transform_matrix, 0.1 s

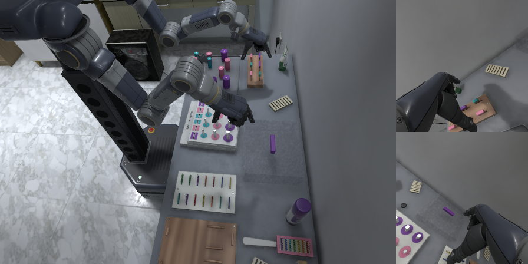R 522 -301 268, 0 0 -100, 100 0 0, 72, tips 15 -12 123, 16 105 124, 6 44 74, -10 40 66, -21 39 60. L 616 127 162, 5 0 -100, -100 0 -5, 72, tips 15 12 123, 16 -106 124, 6 -44 74, -10 -40 66, -22 -39 60. Base. Camera 529 -756 881, -15 55 -82, 99 9 -12
right matrix: 0.000 1.000 -0.002 0.522 1.000 0.000 0.002 -0.301 0.002 -0.002 -1.000 0.268; gripper: 0.072; thumb: 0.015 -0.012 0.123; index: 0.016 0.105 0.124; middle: 0.006 0.044 0.074; ring: -0.010 0.040 0.066; little: -0.021 0.039 0.060
left matrix: 0.000 -0.999 0.050 0.616 -1.000 0.000 0.003 0.127 -0.003 -0.050 -0.999 0.162; gripper: 0.072; thumb: 0.015 0.012 0.123; index: 0.016 -0.106 0.124; middle: 0.006 -0.044 0.074; ring: -0.010 -0.040 0.066; little: -0.022 -0.039 0.060
base: 0.000 0.000 0.000

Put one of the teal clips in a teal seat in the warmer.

right matrix: 0.000 1.000 -0.001 0.522 1.000 0.000 0.002 -0.301 0.002 -0.001 -1.000 0.268; index: 0.016 0.106 0.124; ring: -0.011 0.040 0.066; little: -0.021 0.038 0.060
left matrix: -0.001 -0.999 0.047 0.615 -1.000 0.001 0.000 0.128 0.000 -0.047 -0.999 0.158; gripper: 0.071; index: 0.015 -0.106 0.124; middle: 0.006 -0.043 0.075; little: -0.021 -0.038 0.060
